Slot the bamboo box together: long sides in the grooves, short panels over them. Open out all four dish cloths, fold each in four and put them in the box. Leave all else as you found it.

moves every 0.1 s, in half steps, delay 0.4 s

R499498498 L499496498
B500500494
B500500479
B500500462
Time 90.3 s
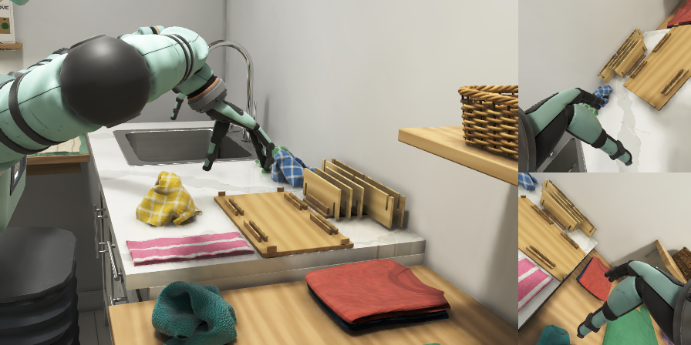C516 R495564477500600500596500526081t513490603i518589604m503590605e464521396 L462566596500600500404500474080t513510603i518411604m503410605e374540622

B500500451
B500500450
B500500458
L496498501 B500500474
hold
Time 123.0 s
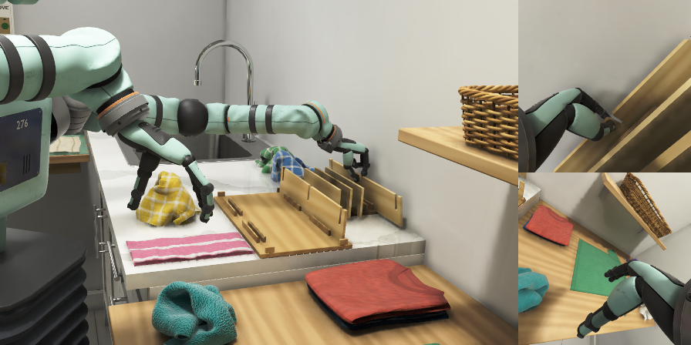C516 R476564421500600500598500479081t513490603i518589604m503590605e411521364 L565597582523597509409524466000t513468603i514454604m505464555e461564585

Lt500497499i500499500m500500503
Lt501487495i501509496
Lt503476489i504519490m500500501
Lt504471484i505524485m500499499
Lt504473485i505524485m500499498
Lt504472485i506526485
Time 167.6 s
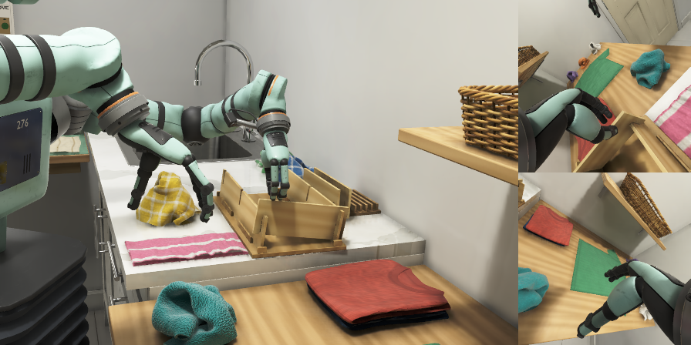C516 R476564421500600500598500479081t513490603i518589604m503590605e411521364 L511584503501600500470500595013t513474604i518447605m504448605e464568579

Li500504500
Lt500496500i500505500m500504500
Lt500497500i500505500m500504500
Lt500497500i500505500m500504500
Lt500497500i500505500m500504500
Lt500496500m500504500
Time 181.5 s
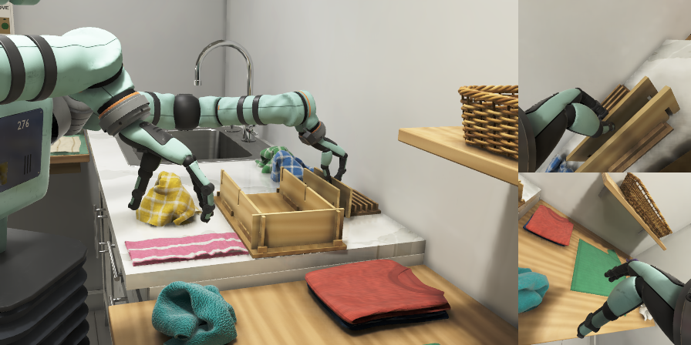C516 R476564421500600500598500479081t513490603i518589604m503590605e411521364 L548598572500600500406500466000t512466604i517454605m501454605e456562592

L498484499
L496480499
L496476499
L496470499
L496466499
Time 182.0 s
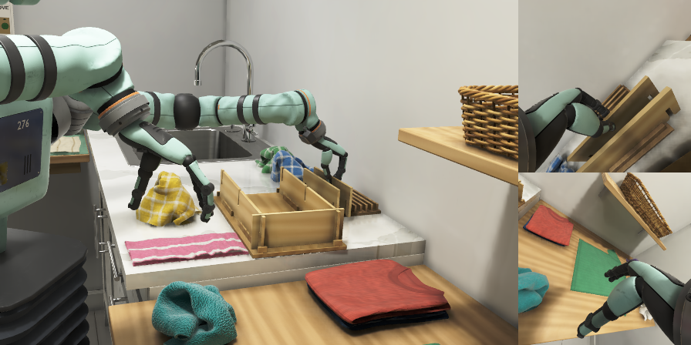C516 R476564421500600500598500479081t513490603i518589604m503590605e411521364 L548596572500600500406500466000t512466604i518454605m500454605e456562592

L496458499
L498450499
L498444499
L496442499
L495448496500504500500t503467481m504512494
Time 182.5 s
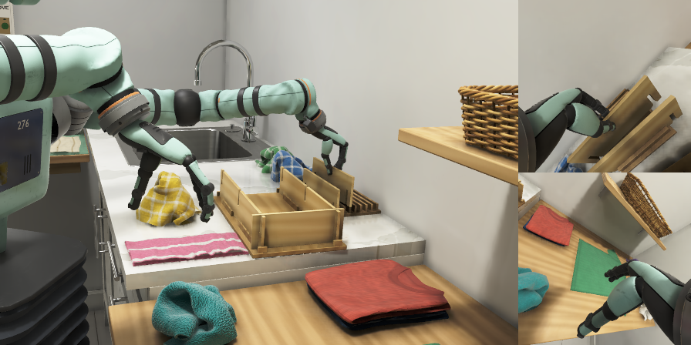C516 R476564421500600500598500479081t513490603i518589604m503590605e411521364 L547589572500600500406500466000t513466604i518454605m501454605e457558592

L492458493500508500500
L484472489500516500500
L479488486500522500500m497511494
L478496483500526500500
L478496483500528500500
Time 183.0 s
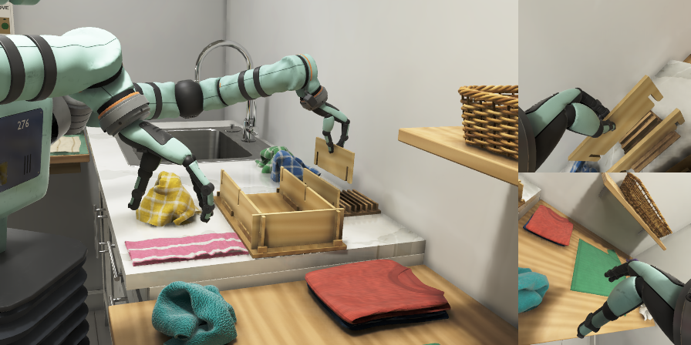C516 R476564421500600500598500479081t513490603i518589604m503590605e411521364 L547575571500600500405500469000t513466604i518455605m507453605e458553591

L479494486500526500500t506468481i498521488m500514492
L478496483498526499500
L478496481498526499500
L477496485500526500500
L477498485500528500500
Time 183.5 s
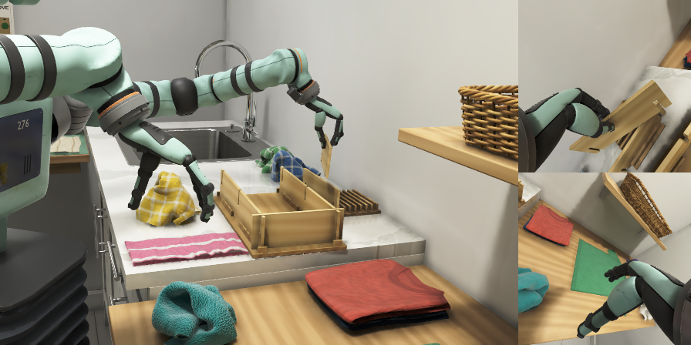C516 R476564421500600500598500479081t513490603i518589604m503590605e411521364 L542574568500600500400500492000t510466604i518455605m503453606e454553595

L478496483498528499500
L478496483498526499500
L478494483500526500500
L478496483500526500500
L478496483500526500500t507467481
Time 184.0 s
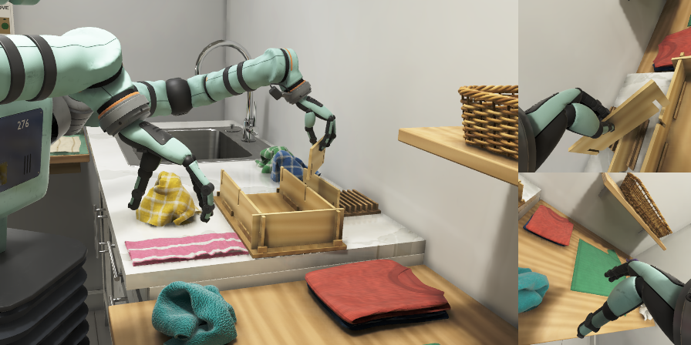C516 R476564421500600500598500479081t513490603i518589604m503590605e411521364 L536574563501600499402501518000t510467604i518455605m503453605e450554599

L478496483500528500500
L480496484498528499500
L480498484498526499500
L478496483500526500500
L478496483500526500500
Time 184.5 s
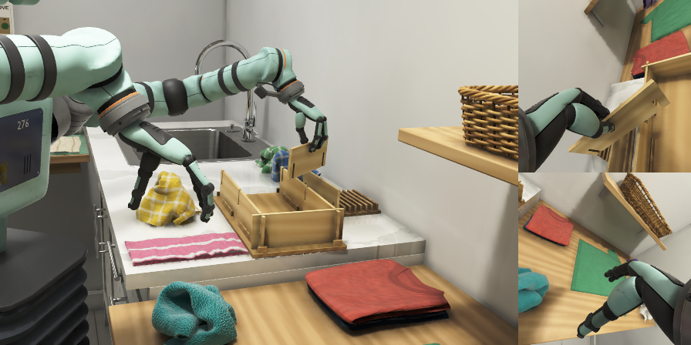C516 R476564421500600500598500479081t513490603i518589604m503590605e411521364 L531574559501600499410501543000t511467604i518455605m503453605e447555600

L478496483500526500500
L478496483500528500500
L478496483498528499500
L478496483498526499500
L478496483500526500500
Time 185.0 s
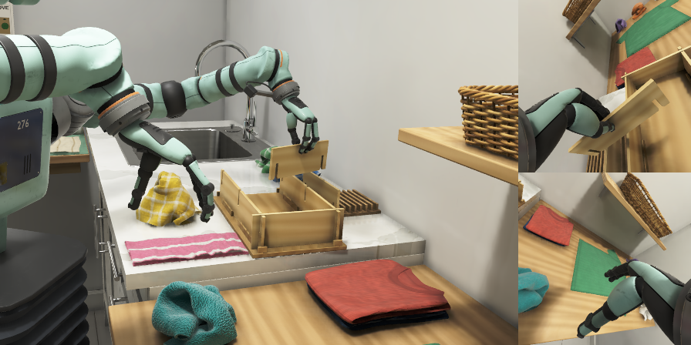C516 R476564421500600500598500479081t513490603i518589604m503590605e411521364 L525574554501600498423502564000t511467604i518455605m503453605e446556601

L478496483500526500500t508467481
L478496483500526500500
L478496483500528500500
L478496483500528500500
L478496483500526500500
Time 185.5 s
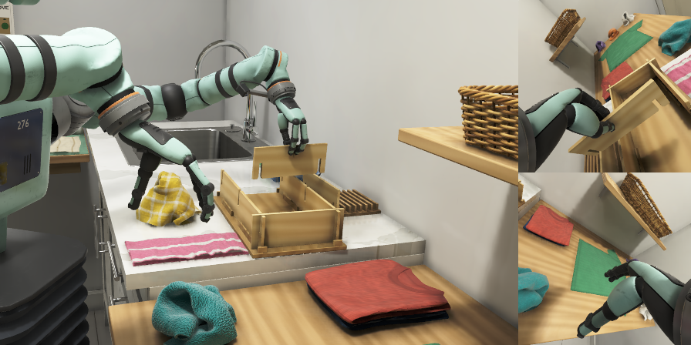C516 R476564421500600500598500479081t513490603i518589604m503590605e411521364 L520574550501600497443503582000t511467604i518455605m503453605e447558601

L478496483500526500500
L481498486498524499500
L484502489498518499500
L490506493500510500500
L495510496e504514495
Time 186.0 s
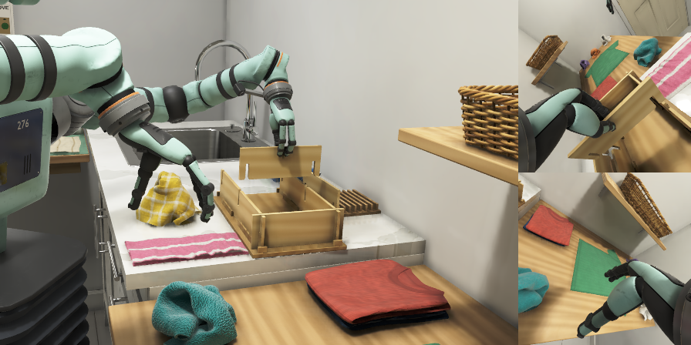C516 R476564421500600500598500479081t513490603i518589604m503590605e411521364 L514574546501600497466503594000t512467604i518455605m503454605e448559599

L496510499e504516495
L496506499
L496502499
hold
hold
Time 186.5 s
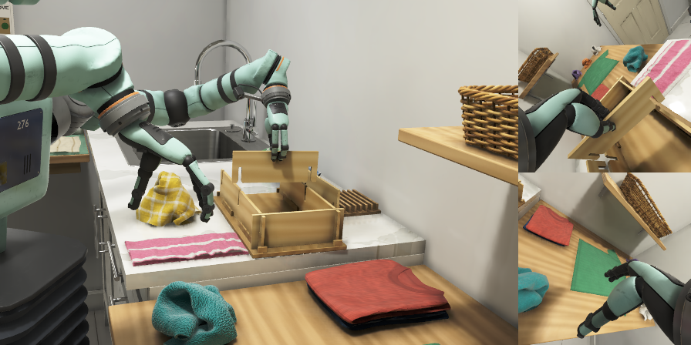C516 R476564421500600500598500479081t513490603i518589604m503590605e411521364 L512577544501600497474503597000t513467604i518455605m503454605e449562599

hold
L498498499
L498500499501498498500
L496500499501496498500
L496498499502494501500
L496500499502494501500
L496500499501496498500
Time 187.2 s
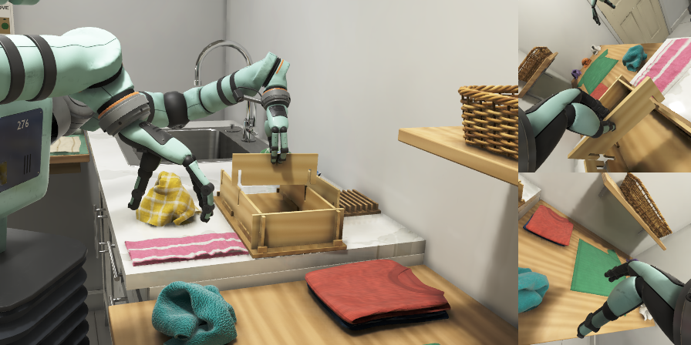C516 R476564421500600500598500479081t513490603i518589604m503590605e411521364 L512578544501600497474503596000t513467604i518455605m503454605e448563599

L496500501501496498500
hold
L498498499500498500500
hold
hold
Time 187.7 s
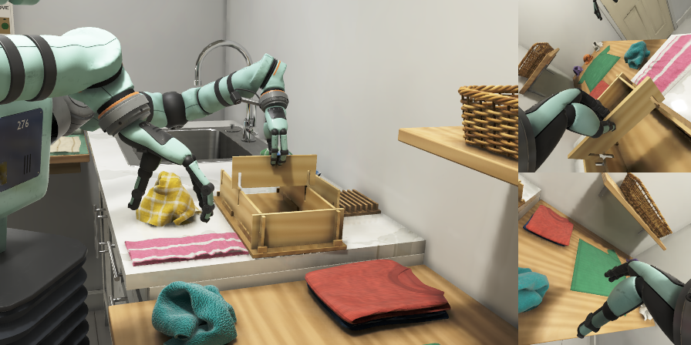C516 R476564421500600500598500479081t513490603i518589604m503590605e411521364 L512579544502600498469503595000t513467604i518455605m503454605e447563600

L496496499
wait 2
L498498499
L498500499
L496502499
L496504499
L498504499
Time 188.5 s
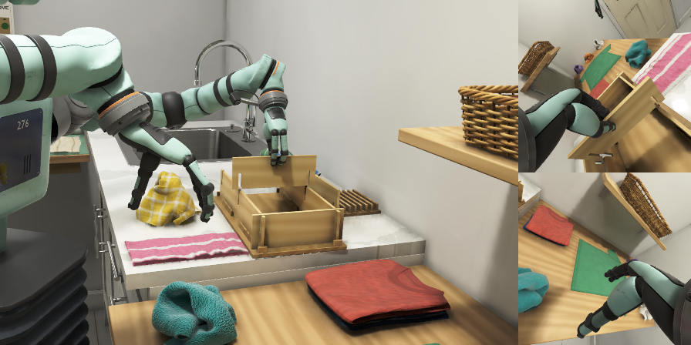C516 R476564421500600500598500479081t513490603i518589604m503590605e411521364 L512579544502600498468503595000t513467604i518455605m503454605e447563600

L498504499
L496506499
L496506499
L498508499
L498514499
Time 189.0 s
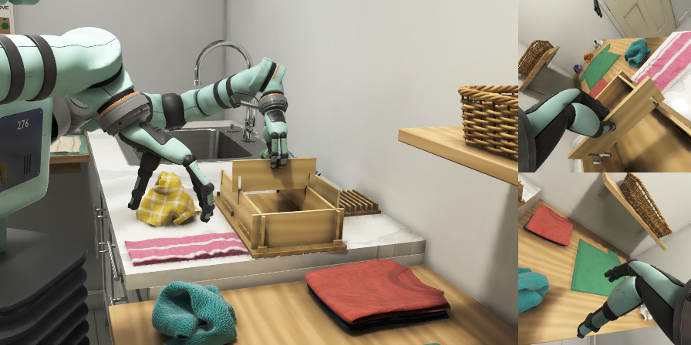C516 R476564421500600500598500479081t513490603i518589604m503590605e411521364 L512581545502600498468503595000t513467604i518455605m503454605e446564600

L498516501t505467481i498522487
L498516501
L498516501
L498518501
L499516502
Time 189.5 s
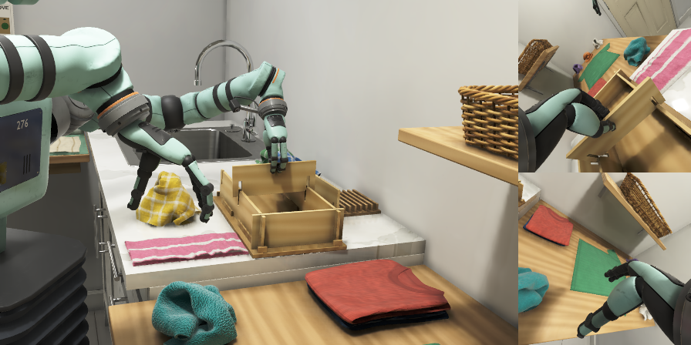C516 R476564421500600500598500479081t513490603i518589604m503590605e411521364 L512584544502600498468503595000t512467604i518455605m503454605e446566600

L499512502
hold
hold
hold
L498504499
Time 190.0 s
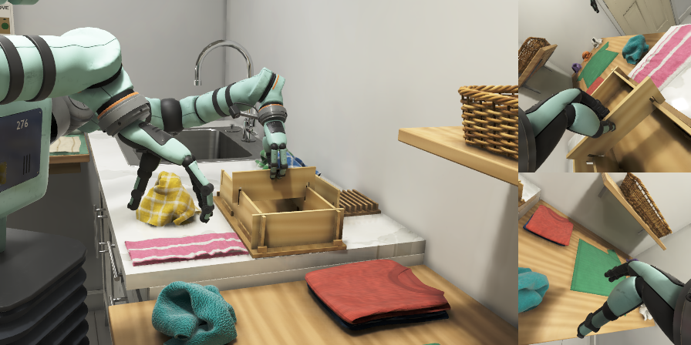C516 R476564421500600500598500479081t513490603i518589604m503590605e411521364 L512587544502600498468503595000t512467604i518455605m503454605e446567600

L498506499
L498508501
L498508499
L498510499
L498510499
L498510499
L498510499
